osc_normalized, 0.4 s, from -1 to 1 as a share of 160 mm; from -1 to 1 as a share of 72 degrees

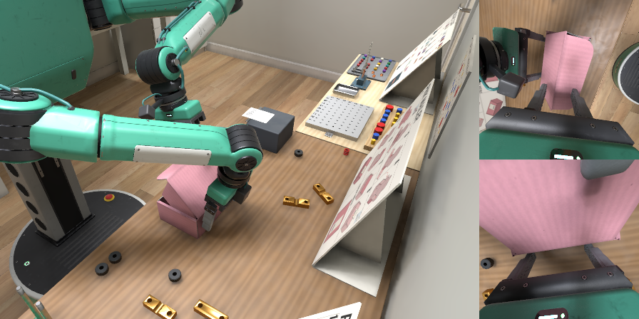R 691 -17 39, -24 0 -97, 2 100 0, 100. L 590 23 142, 35 -1 -94, -94 1 -35, 50. Base. Camera 992 -473 632, -38 68 -63, 86 50 2

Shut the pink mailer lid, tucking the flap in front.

[0.000, 0.000, 0.000, 0.000, 0.000, 0.000, -0.82, 0.011, -0.003, -0.056, -0.002, 0.003, -0.007, 0.24, 0.000, 0.000, 0.000]
